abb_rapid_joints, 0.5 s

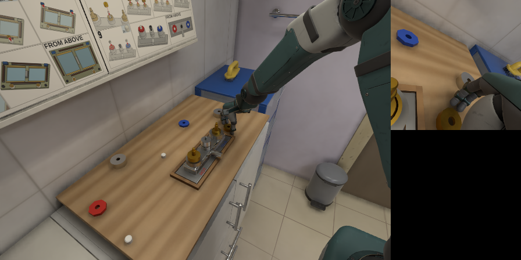R joints 43 34 107 2 0, 504 -393 72, 1 -1 -100, 73 -68 2, 54, tips 15 12 125, 24 81 126, 7 81 125. Torso joints 582. Base. Camera 268 228 553, 43 -67 -61, -85 -52 -2
MoveAbsJ [43.0,33.6,106.5,1.6,0.0], vmax, fine, tool0;
g_MoveTo 54.0;
Set_thumb [15.3,12.3,124.7];
Set_index [23.6,81.2,125.8];
Set_middle [6.5,81.3,125.4];
Set_torso [581.5];
Set_base [0.0,0.0,0.0];

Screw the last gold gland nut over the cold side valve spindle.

MoveAbsJ [43.0,33.6,106.6,1.6,0.0], vmax, fine, tool0;
g_MoveTo 36.0;
Set_thumb [15.4,20.6,124.7];
Set_index [23.6,70.3,125.8];
Set_middle [6.5,71.1,125.4];
Set_base [-0.1,0.0,0.0];
